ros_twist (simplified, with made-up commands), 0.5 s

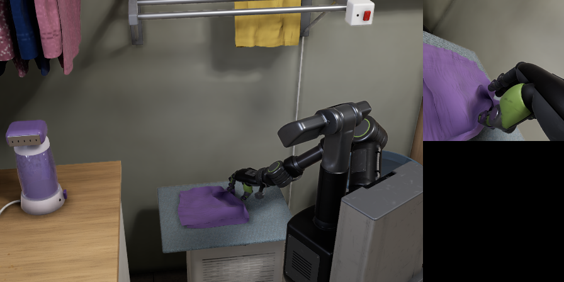R 556 -142 95, 32 5 -95, 93 18 33, 39, tips 16 22 114, 26 76 114, 7 78 114, -12 47 64, -26 44 58. Camera -578 814 1149, 70 -52 -50, -60 -80 -1

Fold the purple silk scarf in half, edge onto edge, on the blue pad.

twist: {linear: {x: 0.078, y: -0.034, z: 0.001}, angular: {x: -0.08, y: 0.15, z: 0.64}}
gripper: {position: 0.039}
thumb: {thumb_x: 0.000, thumb_y: 0.000, thumb_z: 0.000}
index: {index_x: 0.000, index_y: 0.000, index_z: 0.000}
middle: {middle_x: 0.000, middle_y: 0.000, middle_z: 0.000}
ring: {ring_x: 0.000, ring_y: 0.000, ring_z: 0.000}
little: {little_x: 0.000, little_y: 0.000, little_z: 0.000}
